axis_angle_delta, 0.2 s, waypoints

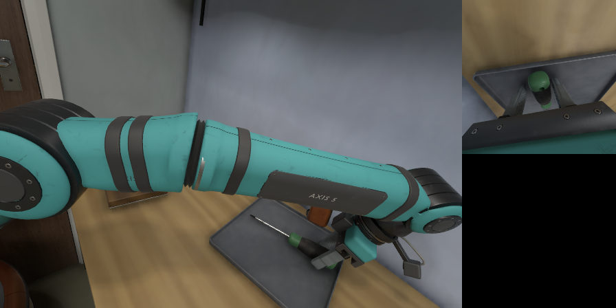R 963 -259 22, -20 31 -93, -84 -54 0, 51. Camera 584 -435 389, 43 78 -45, 90 -39 19

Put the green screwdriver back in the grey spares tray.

position: 0.0 0.0 0.6
